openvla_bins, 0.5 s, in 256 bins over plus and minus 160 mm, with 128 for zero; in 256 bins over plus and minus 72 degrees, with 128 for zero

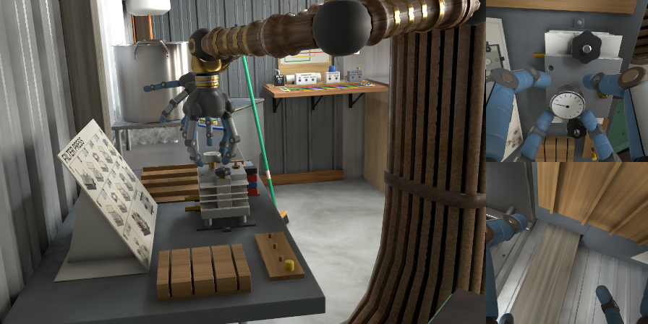R -228 -142 1707, -60 77 20, -28 3 -96, 150, tips 0 -85 179, 146 0 157, 0 85 179, -146 0 157. L -82 -16 1330, 4 97 25, 58 -23 78, 69, tips 0 44 178, 45 0 179, 0 -44 179, -45 0 179. Base. Camera 484, -4 -97 -25

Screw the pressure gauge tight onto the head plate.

128 128 128 128 128 128 195 128 128 128 128 128 128 128 128 128 128 128 128 128 128 128 125 45 106 61 128 118 128 118 128 128 128 138 128 138 128 128 128 128 128
